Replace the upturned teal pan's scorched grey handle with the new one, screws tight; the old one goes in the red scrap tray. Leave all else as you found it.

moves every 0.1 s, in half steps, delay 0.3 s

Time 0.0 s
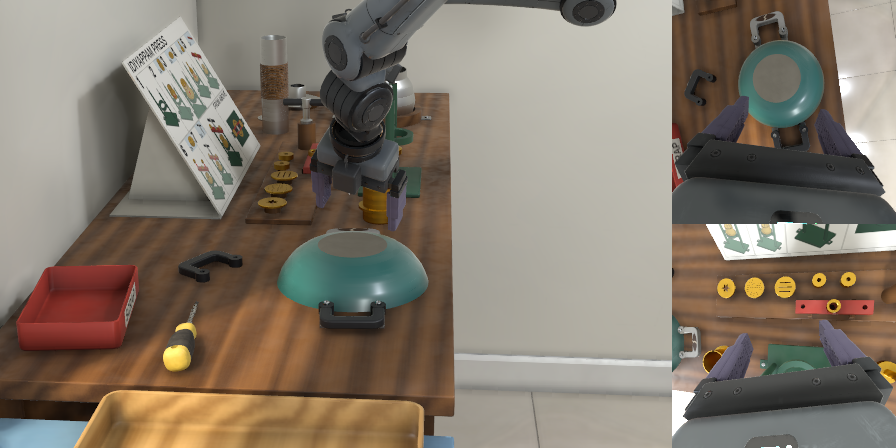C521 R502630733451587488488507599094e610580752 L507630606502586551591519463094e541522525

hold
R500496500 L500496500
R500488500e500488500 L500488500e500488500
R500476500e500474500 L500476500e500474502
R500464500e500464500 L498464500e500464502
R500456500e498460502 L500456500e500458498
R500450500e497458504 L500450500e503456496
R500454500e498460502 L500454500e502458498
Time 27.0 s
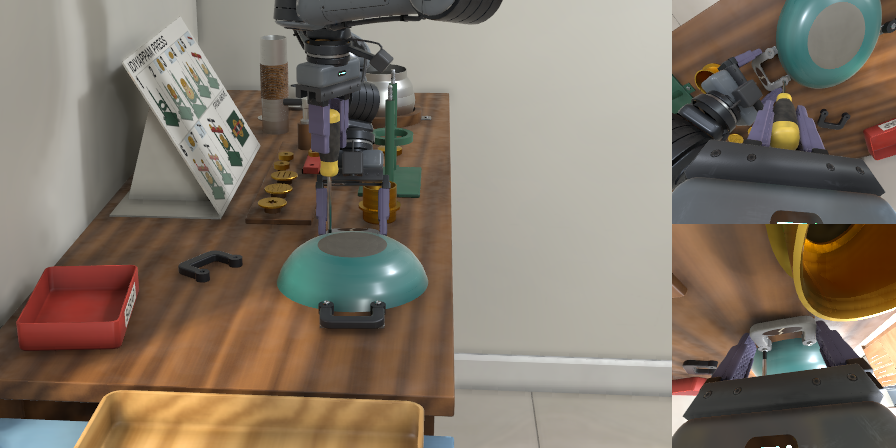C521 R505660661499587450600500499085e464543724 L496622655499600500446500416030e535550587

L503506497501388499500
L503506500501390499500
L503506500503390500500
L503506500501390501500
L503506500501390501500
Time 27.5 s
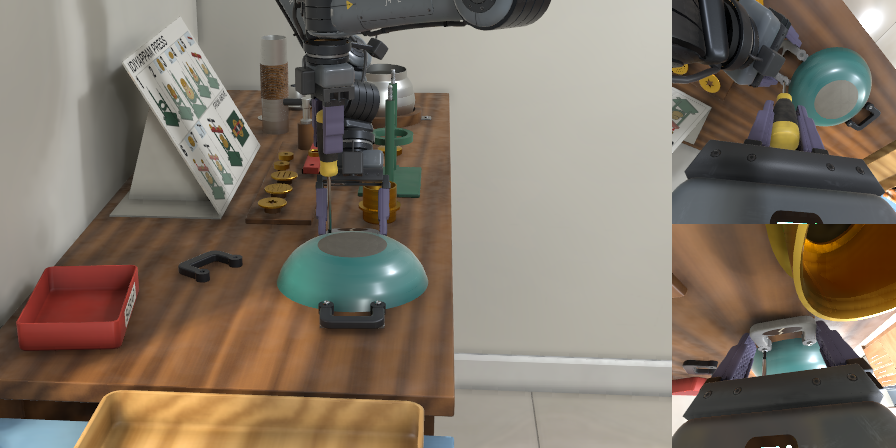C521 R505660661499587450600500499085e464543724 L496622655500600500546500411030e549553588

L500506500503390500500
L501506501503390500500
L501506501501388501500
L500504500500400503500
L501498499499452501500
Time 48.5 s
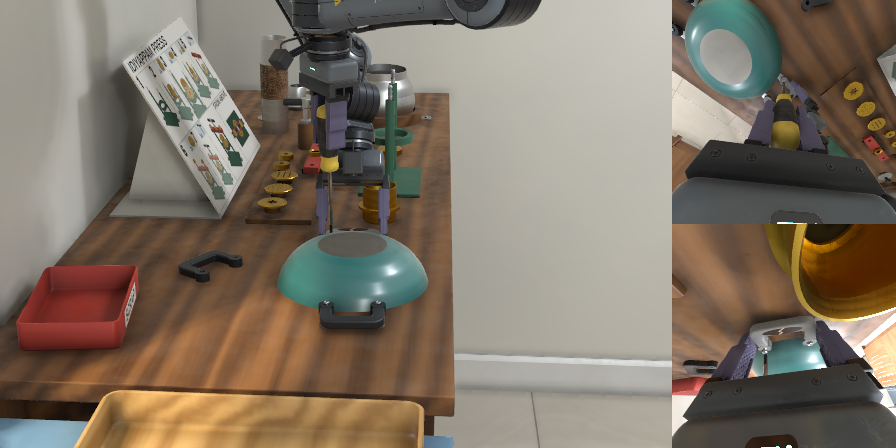C521 R505660661499587450600500499085e464543724 L496621655500600500450500587030e546553589

L499508499500516500500e476496495
L500512500500520500500e472496494
L497508500500476500500e503500497
L501506499499422499500e530502499
L504506499500398500500
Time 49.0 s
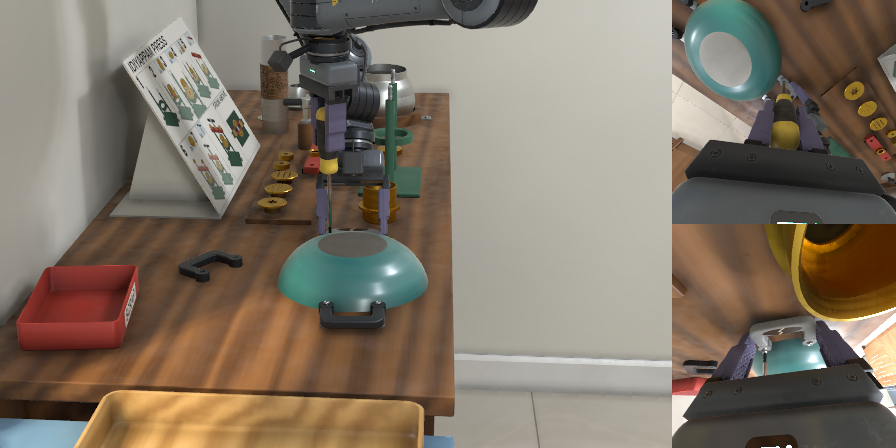C521 R505660661499587450600500499085e464543724 L496622655500600500454500589030e544552588

L503506497500392500500
L504506499501392499500
L504506499501392499500
L504506499501392501500
L503506500500392500500
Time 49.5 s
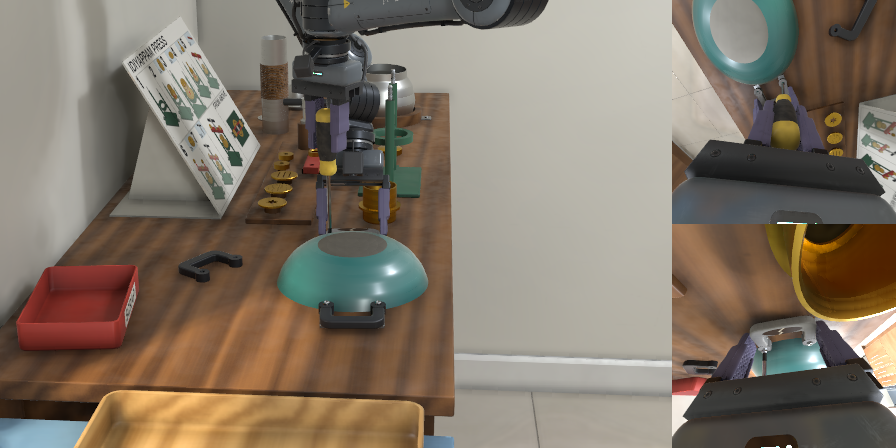C521 R505660661499587450600500499085e464543724 L495622654500600499410500544030e549552588

L503506500501392499500
L503506500501392501500
L503506497500392500500
L501506499501392499500
L503506500500392500500
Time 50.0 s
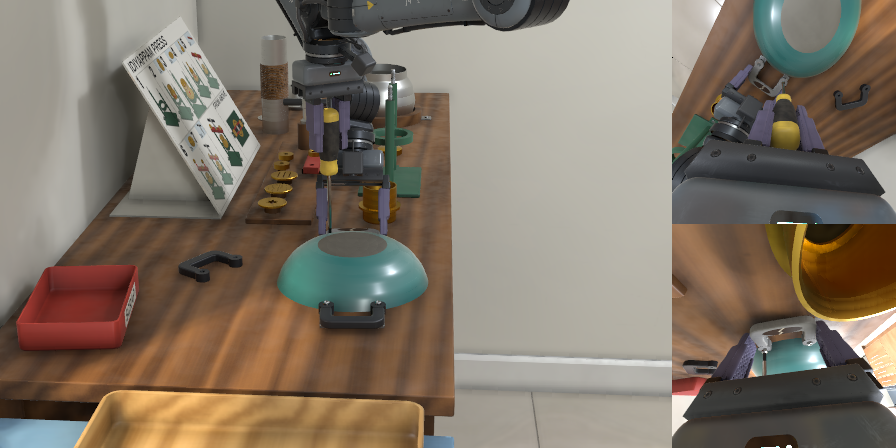C521 R505660661499587450600500499085e464543724 L496622655500600500415500447030e555553588

L503506500500392500500
L501506499501390499500
L501506499501392499500
L501506499503392500500
L503506500501392501500
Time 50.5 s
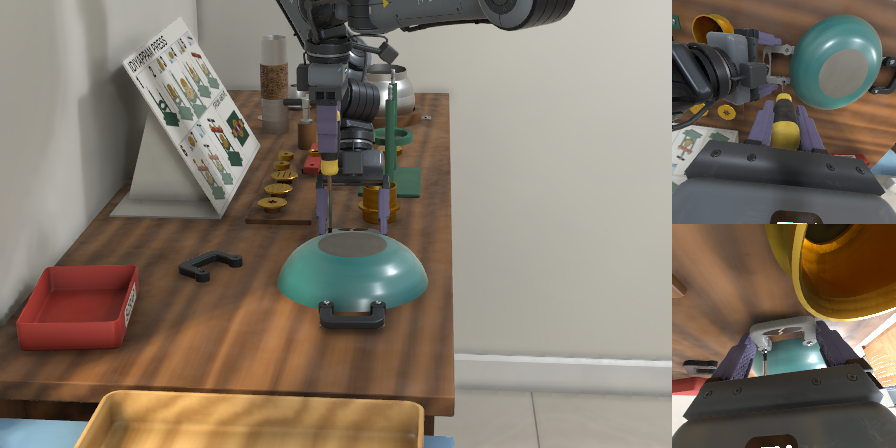C521 R505660661499587450600500499085e464543724 L496622655500600499501499400030e557553590

L503506500501392501500
L501506501503392500500
L501506501503392500500
L501506501503392500500
L501504501501392501500e523492556
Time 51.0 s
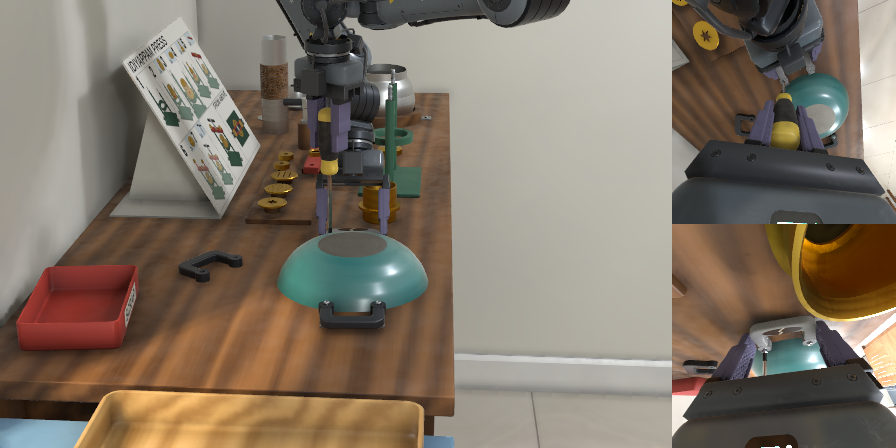C521 R505660661499587450600500499085e464543724 L496622655500600499586500448030e557552596

L501504501500402503500
L501498499500454503500
L501490499501514501500e491506473
L499490499500562500500e483512442
L499496499500592500500e487508443
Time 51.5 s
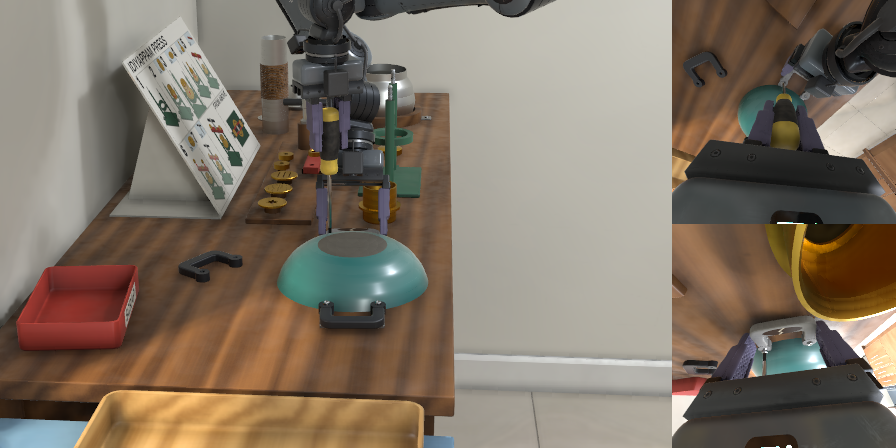C521 R505660661499587450600500499085e464543724 L496622655501600500590500543030e559550610

L501500499501606499500
L503500500501608499500
L500498500500608500500
L500498500500608500500
L500500500501608499500
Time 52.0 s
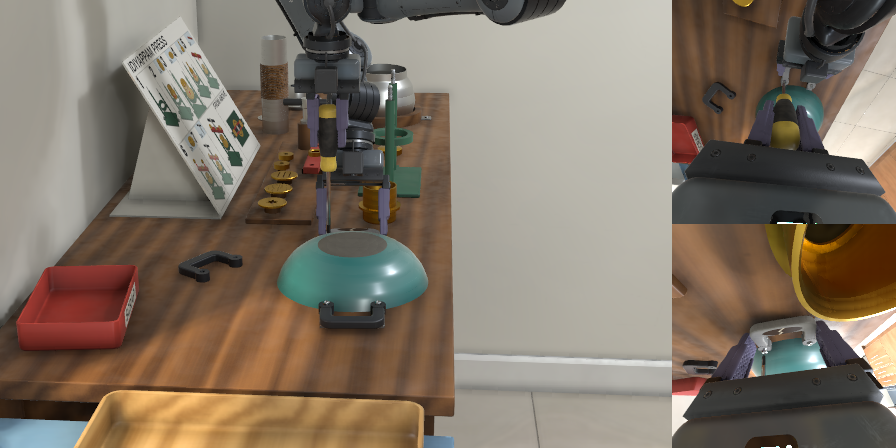C521 R505660661499587450600500499085e464543724 L496621655500600500599500485030e557552598

L500500500501608499500
L500500500500606500500
L499500499500608500500
L499500499500608500500
L501500499501608499500
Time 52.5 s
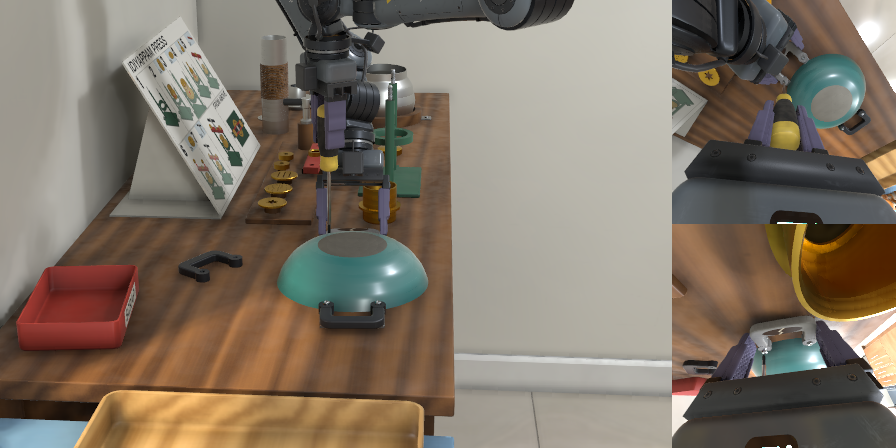C521 R505660661499587450600500499085e464543724 L496621655500600500536500407030e557553591

L500500500501608499500
L500500500500608500500
L500500500500606500500
L500500500500606500500
L500500500500608500500
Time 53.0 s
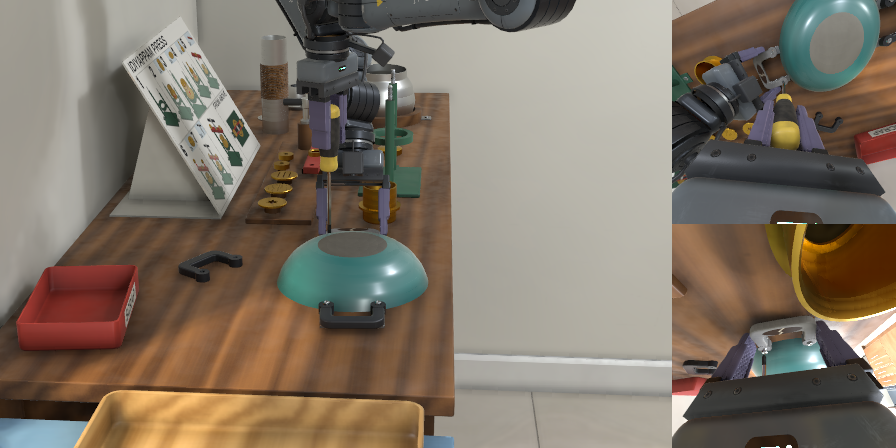C521 R505660661499587450600500499085e464543724 L496621655500600500437500422030e556553589

L499500499500608500500
L500500500500608500500
L500498500500608500500
L499498499499608499500
L499500499499598499500
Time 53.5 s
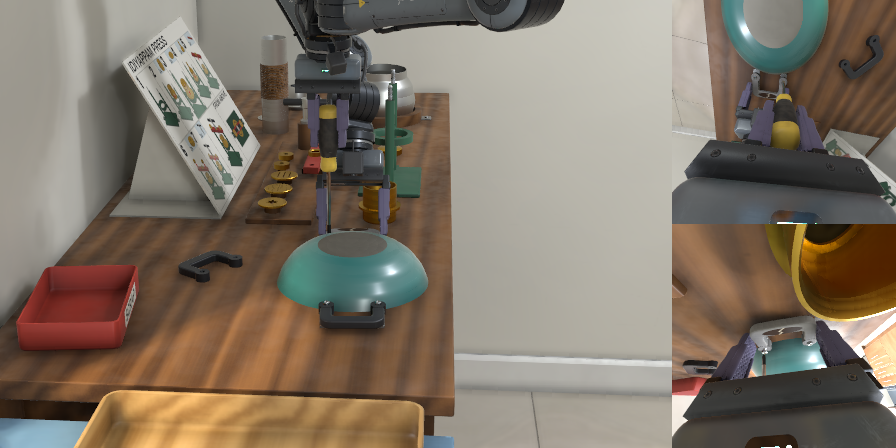C521 R505660661499587450600500499085e464543724 L496621655499600500401499514030e552553588

L500500500500560500500
L500500500501522499500
hold
L501500501500498500500
hold
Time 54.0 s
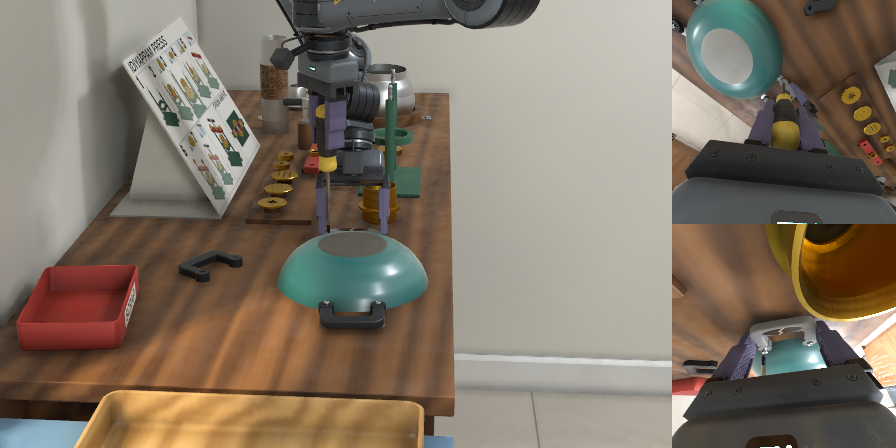C521 R505660661499587450600500499085e464543724 L495621654499600500449500586030e546552588

hold
L500508500500516500500
L501514499499522499500
L499510499499476499500
L501506499500422500500
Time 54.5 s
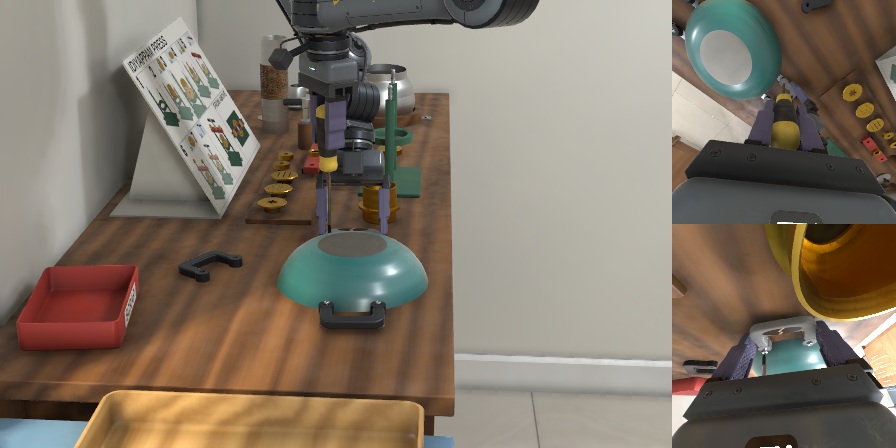C521 R505660661499587450600500499085e464543724 L496621655500600500450500586030e546552589

L504506499499398501500
L504506499500392500500
L503506497501392499500
L503506497501392499500
L503506500500392500500
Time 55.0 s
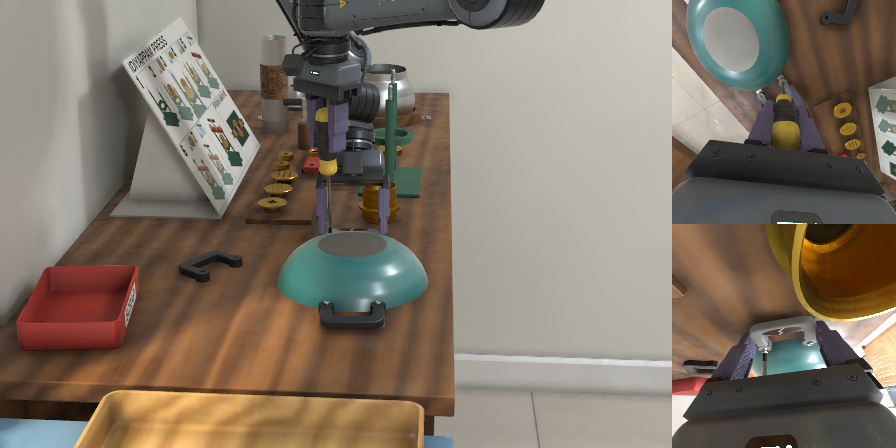C521 R505660661499587450600500499085e464543724 L496622655500600499421500561030e548552588

L503506500500392500500
L503506500501392501500
L501506499501392501500
L501506499503392500500
L501506499501392499500
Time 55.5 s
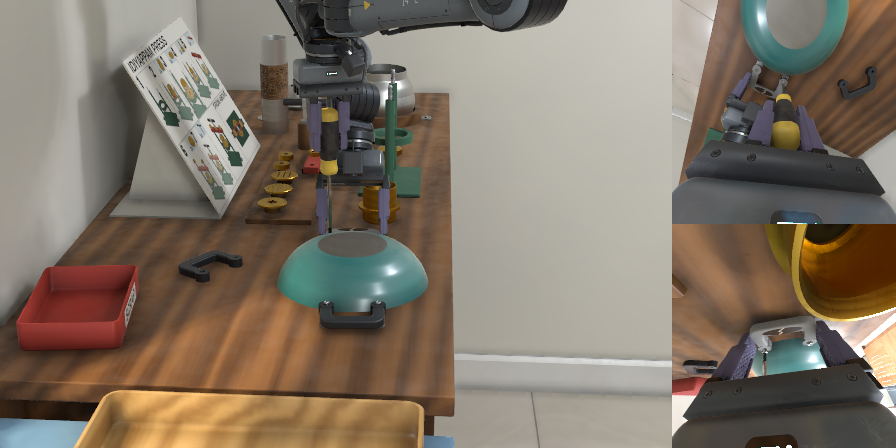C521 R505660661499587450600500499085e464543724 L496622654500600499406500465030e554553588

L503506500500392500500
L501506499500392500500
L501506499503392500500
L500506500503392500500
L500506500501392499500
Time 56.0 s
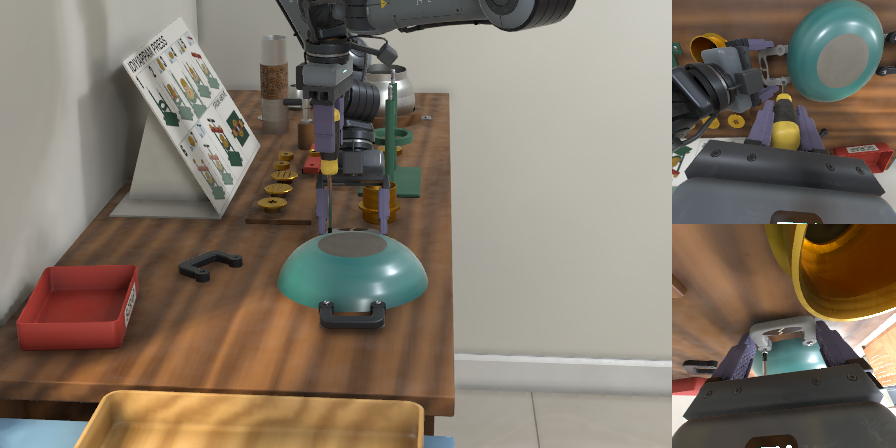C521 R505660661499587450600500499085e464543724 L496622655500600499480499402030e557553589

L501506501500392500500
L503506500501392501500
L501506499504392502500
L501506501503392500500
L500506503501392501500
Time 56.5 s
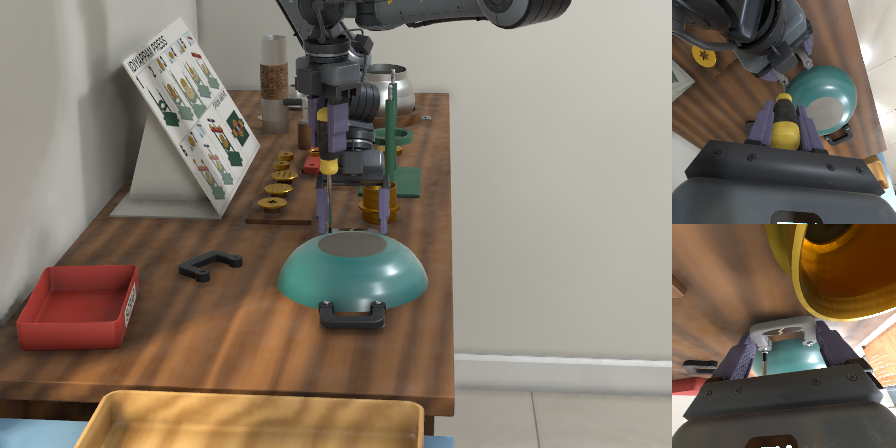C521 R505660661499587450600500499085e464543724 L496622655500600499573499432030e556553595

L501504501500392503500
L500504500500402503500
L500498500501452501500
L500490497501512501500e495506477
L500490497501562501500e484512446
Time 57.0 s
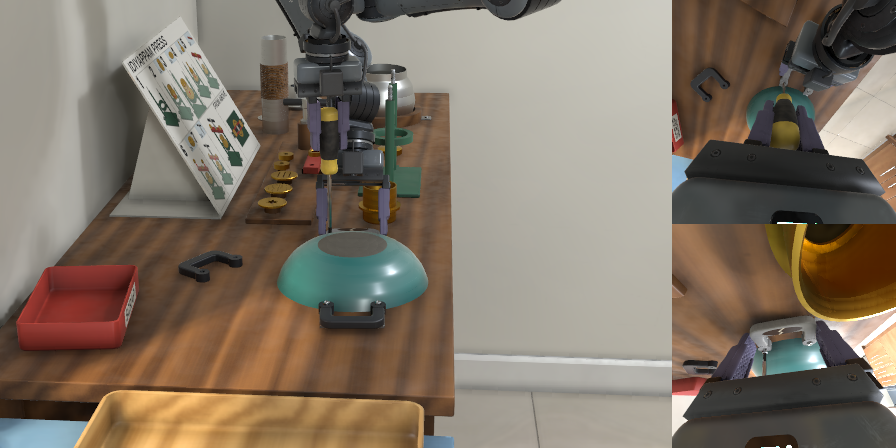C521 R505660661499587450600500499085e464543724 L496622655501600500597500526030e558551607

L500496500500594500500e487508443
L501500501500606500500
L500500500500608500500
L501500499501608499500
L499498499501608499500
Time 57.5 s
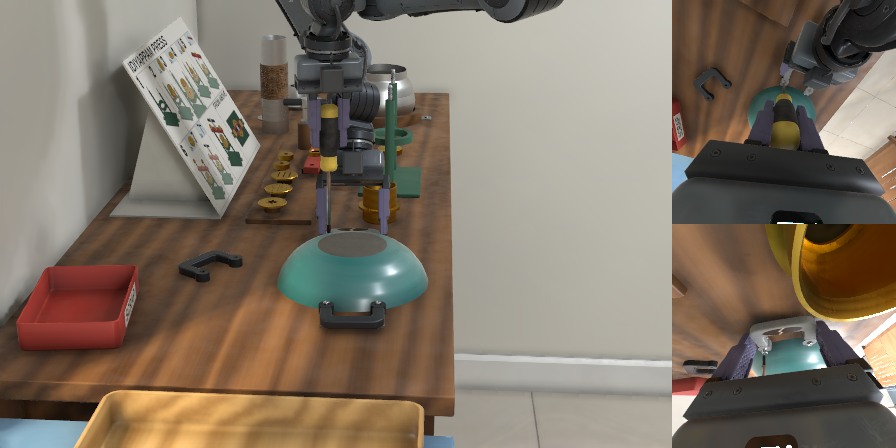C521 R505660661499587450600500499085e464543724 L496621655500600500600500506030e557552602

L500500500500608500500
L500500500500608500500
L500500500501608499500
L500498500501606499500
L500500500500606500500
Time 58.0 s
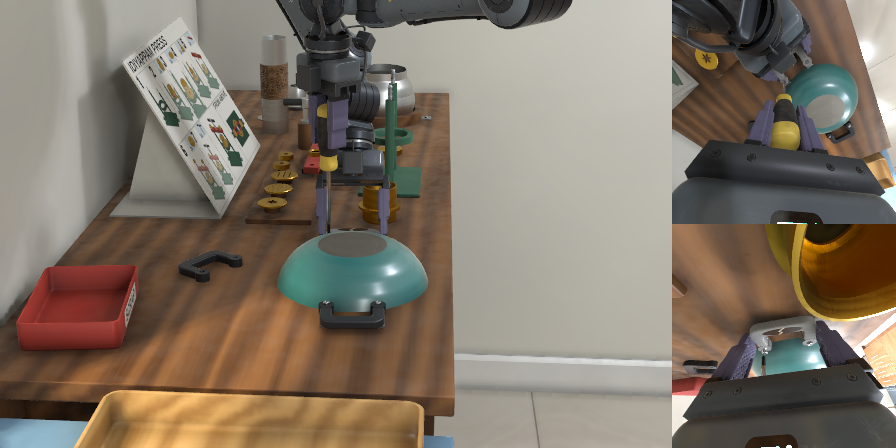C521 R505660661499587450600500499085e464543724 L496621655500600500555500416030e557553593

L499500499500608500500
L500500500501608499500
L500500500501606499500
L500500500500608500500
L500500500500608500500
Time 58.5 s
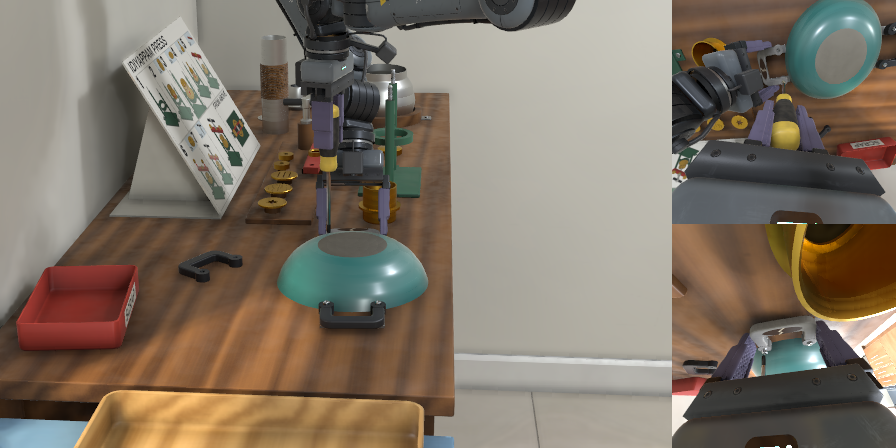C521 R505660661499587450600500499085e464543724 L496621655500600500455500411030e557553589

L500500500500608500500
L500500500500608500500
L500500500500608500500
L500498500500606500500
L499498499500606500500
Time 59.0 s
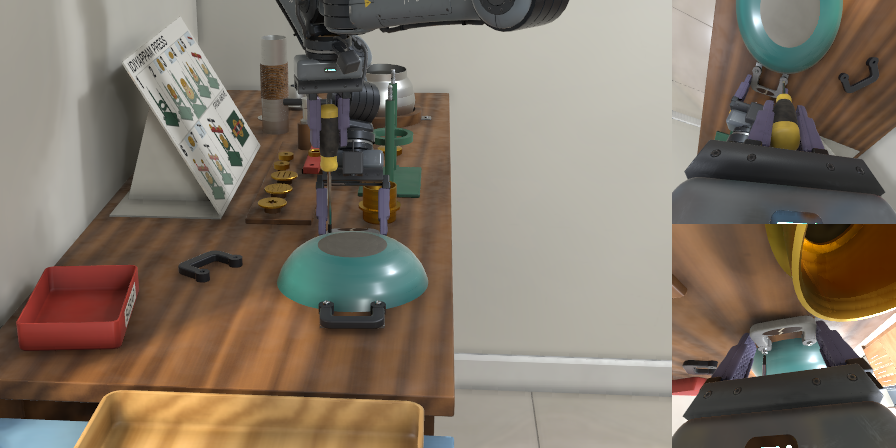C521 R505660661499587450600500499085e464543724 L496621655500600500400500494030e554553588

L499500499499600499500
L501500499499562499500
L501500501501520499500
hold
hold
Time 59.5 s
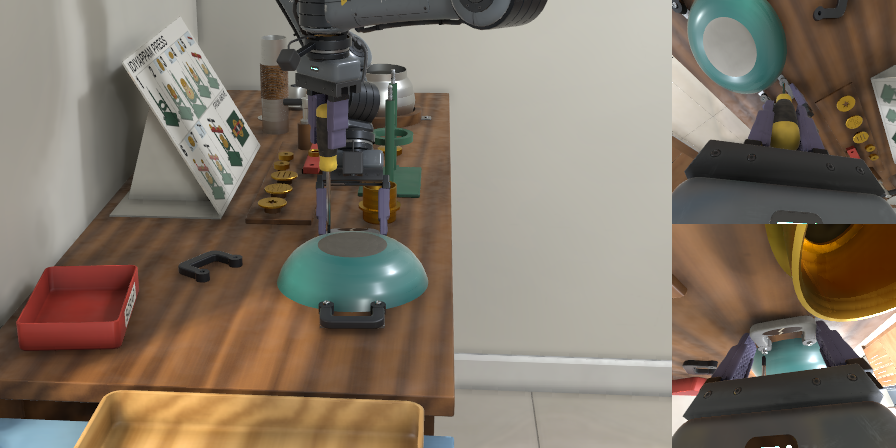C521 R505660661499587450600500499085e464543724 L496621654500600499442500582030e547552589

L500506500500514500500e494500494
L500512500499522501500
L499510499499478501500
L499504499500424500500
L503504497500400500500
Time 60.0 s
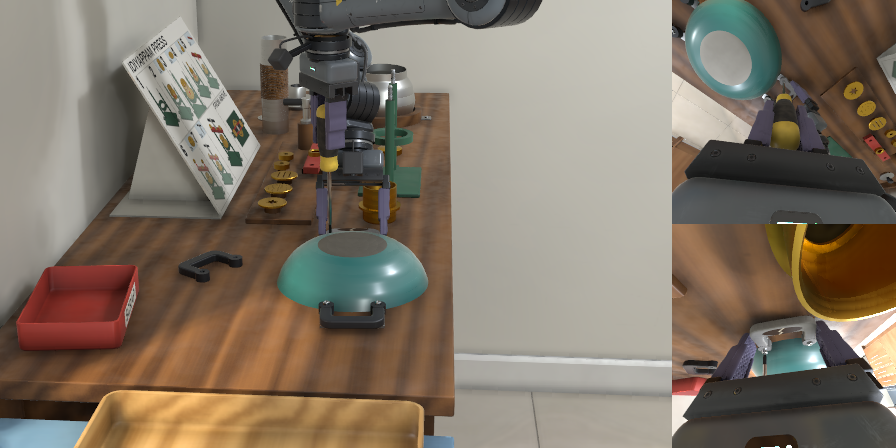C521 R505660661499587450600500499085e464543724 L496621655500600500454500589030e546552589

L504504499500396500500
L504504499501394499500
L503504500501394499500
L503504500500394500500
L503504500500396500500
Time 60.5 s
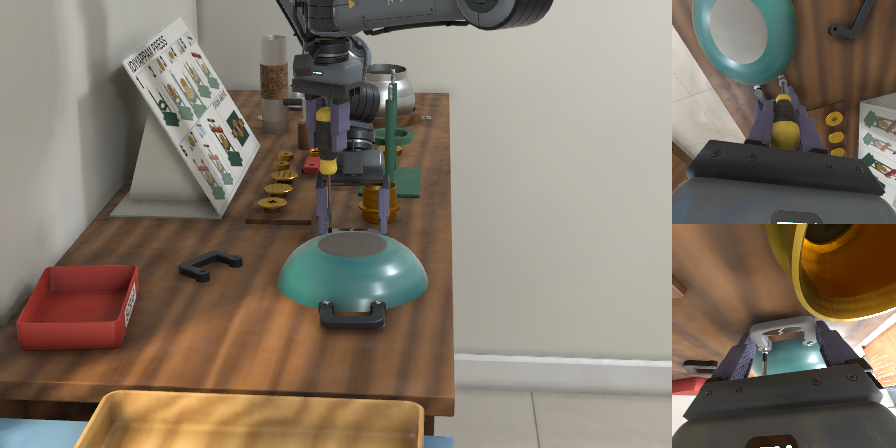C521 R505660661499587450600500499085e464543724 L496622655499600499411500546030e550552588

L503504500503396500500
L503504500503394500500
L503504500500394500500
L501504501500394500500
L501504501503394500500
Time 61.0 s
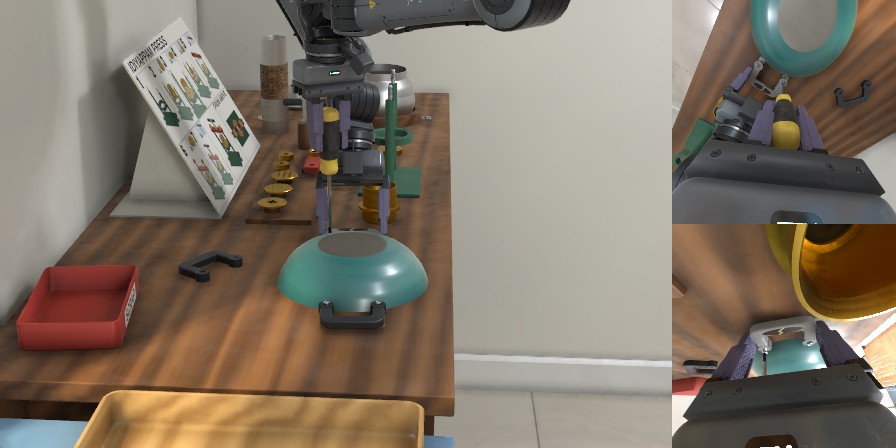C521 R505660661499587450600500499085e464543724 L496622654500600499413500451030e555553588

L500504500503396500500
L501504501501396501500
L501504501500394500500
L501504501503394500500
L501504501503394500500
